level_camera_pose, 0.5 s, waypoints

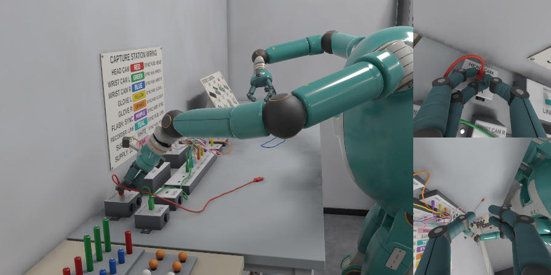R 205 271 1669, -7 67 -74, 92 -25 -30, 23, tips 0 -21 145, 12 19 147, -12 19 147. L -237 398 1118, -65 74 19, -1 -26 97, 0, tips 0 9 144, 12 -16 147, -12 5 142. Base. Camera 1275, -1 24 97, 100 3 0
R551568667493567426592475470023t500500500i500500500m500500500 L441599529435574519499474597000t500500500i500500500m500500500 B500500500

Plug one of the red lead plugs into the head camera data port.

Rt500501499 L441600530435574519499475597000t500470480i500529486m500517489
